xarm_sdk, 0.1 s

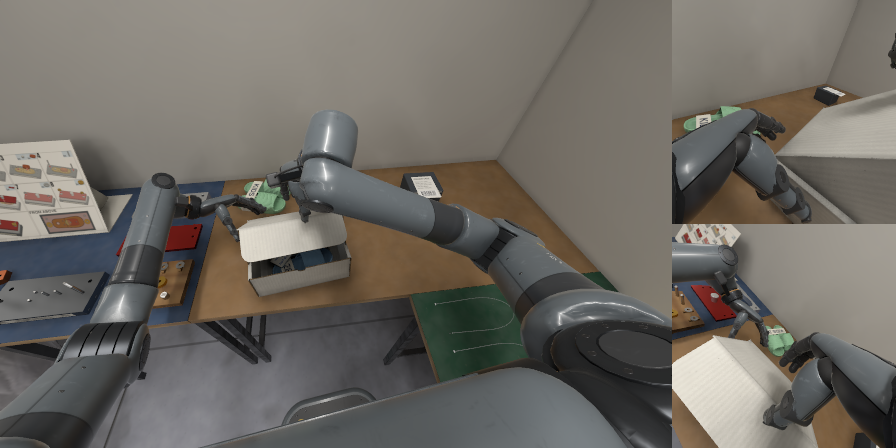R 513 -9 1095, -5 9 -100, 95 30 -2, 64, tips 17 5 124, 27 85 125, 6 87 125, -16 86 121. L 627 139 935, -42 -61 -67, -82 57 -1, 96, tips 17 13 122, 29 -106 123, 6 -107 124, -18 -107 121. Base. Head -12 50. Camera 126 -16 1476, 63 -13 -77, -21 -98 0
right.set_servo_cartesian([513.0, -8.6, 1094.6, -178.8, -5.5, 107.3])
right.set_gripper_position(571)
right.move_thumb(16.9, 4.9, 124.1)
right.move_index(27.0, 85.1, 125.0)
right.move_middle(5.6, 86.7, 124.8)
right.move_ring(-16.1, 86.0, 121.0)
left.set_servo_cartesian([626.5, 138.8, 935.5, -179.6, -47.6, -124.9])
left.set_gripper_position(850)
left.move_thumb(16.9, 13.0, 121.8)
left.move_index(29.1, -105.9, 123.5)
left.move_middle(5.6, -106.8, 124.4)
left.move_ring(-18.0, -106.8, 120.7)
base.move(0.0, 0.0, 0.0)
head.move(-12.0, 50.1)

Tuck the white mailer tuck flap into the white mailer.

right.set_servo_cartesian([508.8, 30.1, 1091.4, -177.3, -2.0, 104.9])
right.set_gripper_position(558)
right.move_thumb(16.8, 5.4, 124.0)
right.move_index(27.3, 85.0, 125.0)
right.move_middle(5.6, 86.6, 124.7)
right.move_ring(-16.5, 86.5, 121.0)
left.set_servo_cartesian([626.3, 133.7, 917.1, -179.3, -47.2, -125.0])
left.move_thumb(16.9, 13.0, 121.9)
left.move_index(29.2, -105.9, 123.5)
left.move_middle(5.6, -105.9, 124.4)
left.move_ring(-17.9, -106.9, 120.6)
base.move(-0.1, 0.0, 0.0)
head.move(-11.9, 49.9)
